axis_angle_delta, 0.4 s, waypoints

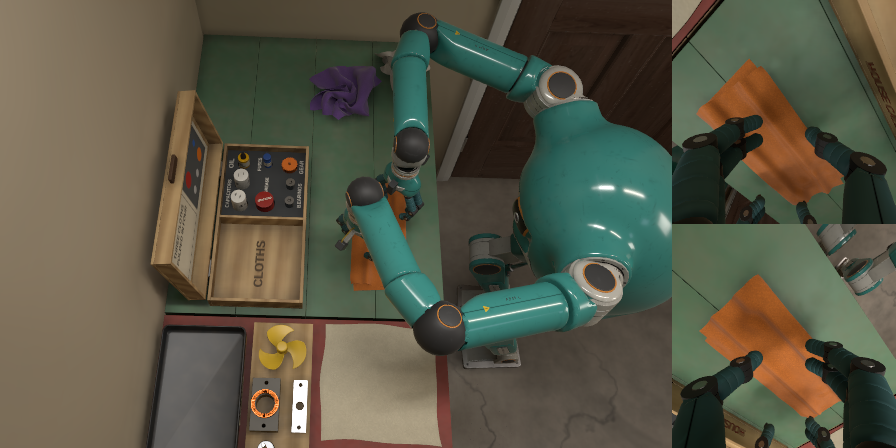R 435 -42 831, 2 4 -100, -76 65 2, 46, tips 0 -32 145, 12 31 146, -12 31 146. L 518 59 830, -3 -2 -100, 77 -64 -1, 46, tips 0 32 146, 12 -31 146, -12 -31 147. Base. Camera 614 646 2126, -3 -44 -90, -100 -2 4

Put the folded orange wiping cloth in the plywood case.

right position: -1.6 2.8 -0.2; rotation: 0.02 0.00 -1.00 27.7; gripper: 4.7; thumb: 0.0 0.0 0.0; index: 0.0 0.0 0.0; middle: 0.0 -0.1 0.0
left position: 0.1 -2.8 -0.2; rotation: 0.00 0.00 -1.00 27.6; gripper: 4.7; thumb: 0.0 0.0 0.0; index: 0.0 0.0 0.0; middle: 0.0 0.0 0.0
